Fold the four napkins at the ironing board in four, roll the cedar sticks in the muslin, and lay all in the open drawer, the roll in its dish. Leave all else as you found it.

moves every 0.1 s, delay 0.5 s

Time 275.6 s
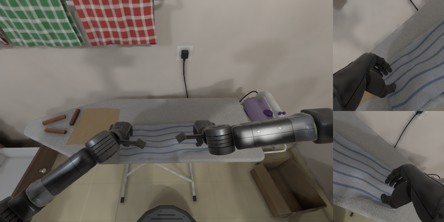C549 R533634333500600504500496600029t515525624i521568625m504569625r488569622l472571609e610564301 L461637335500599512500512401030t515476624i521431625m504431625r487431621l472429609e398615259 E500549

R501516498500500500500 L500515498500500500500
R500512499 L500514499
R500508499 L500510499
R500504499
hold
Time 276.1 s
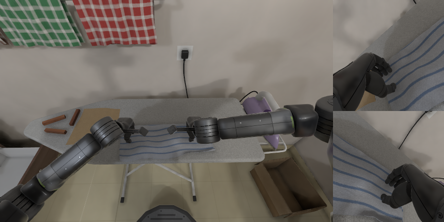C549 R527639340500600500500500600029t515525624i521568625m504569625r488569622l472571609e603567305 L462639338500600500500500400030t515476624i521431625m504431625r487431621l472429609e402615266 E500549

hold
hold
hold
hold
R500500499
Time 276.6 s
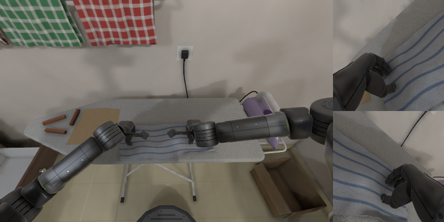C549 R527644340500600500500500600029t515525624i521568625m504569625r488569622l472571609e602569305 L462644338500600500500500400030t515476624i521431625m504431625r487431621l472429609e402615265 E500549

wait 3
L500501500
R501501501 L500501503
R501501503 L501500506
R500500505 L501500509
R500500506 L501500510
R500501506 L500501511
R500501506 L500501511
R500501505 L500500512
R500501505 L500500511
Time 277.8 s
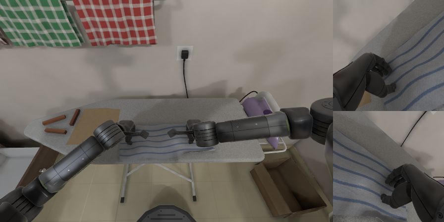C549 R528644341500600500500500600029t515525624i521568625m504569625r488569622l472571609e602569305 L462644340500600500500500400030t515476624i521431625m504431625r487431621l472429609e403615266 E500549

R500501505 L500500509
R500501504 L500501507
L500501505
R500500501 L500501502
R500500500
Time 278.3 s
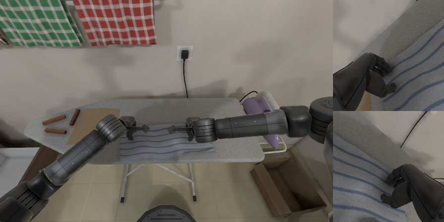C549 R528643344500600500500500600029t515525624i521568625m504569625r488569622l472571609e601569306 L462644345500600500500500400030t515476624i521431625m504431625r487431621l472429609e405615269 E500549

hold
hold
R501502499 L500502499
R501503499
R501503499 L500502499500499500500
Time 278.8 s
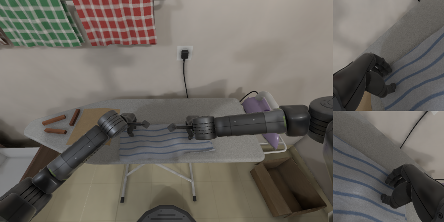C549 R528644346500600500500500600029t515525624i521568625m504569625r488569622l472571609e601569306 L462644349500600500500500400030t515476624i521431625m504431625r487431621l472429609e406615271 E500549

R500502499 L500502500
R500501500 L500502501
R500501501 L500501502
R500501502 L500500503
R500501503 L500500505
R500500504 L500501506
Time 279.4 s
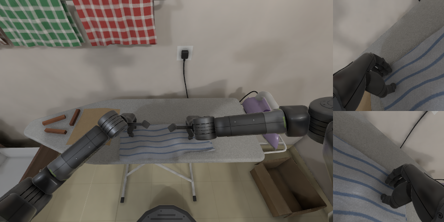C549 R528644346500600500500500600029t515525624i521568625m504569625r488569622l472571609e601569306 L462644349500600500501500400030t515476624i521431625m504431625r487431621l472429609e406615271 E500549

R500500505 L501501507
R500500505 L501500508
R500501505 L500500508
R500501504 L500500506
R500501503 L499501504
